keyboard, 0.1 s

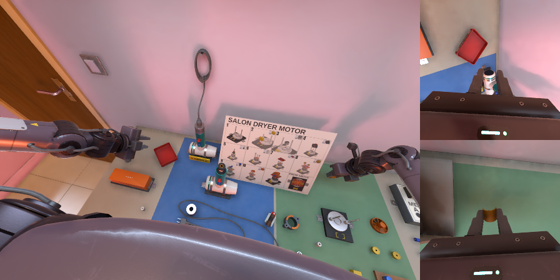R 573 687 295, 5 98 18, 100 -4 -5, 25. L -266 528 371, 24 79 57, 30 -62 73, 25. Base. Camera 755, 0 81 59, 100 0 0

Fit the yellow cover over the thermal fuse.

R> a2 r9 s8 i4 e1 l1 x6
